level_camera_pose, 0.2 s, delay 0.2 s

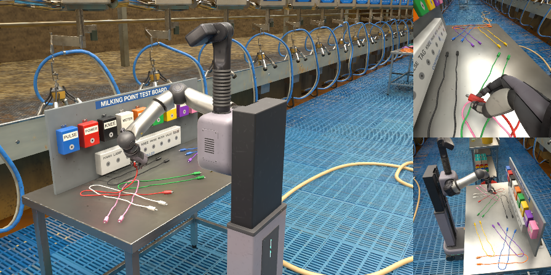R -308 635 1649, -46 73 50, 89 32 34, 3, tips 14 28 104, 14 50 106, 5 38 53, -8 36 47. Base. Camera 1530, 0 30 95, 100 0 0
R423659662454573550589532534003t500500500i500500500m500500500r500500500 B500500500

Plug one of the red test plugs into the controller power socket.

R405663673432571519561539569000t503524489i504476489
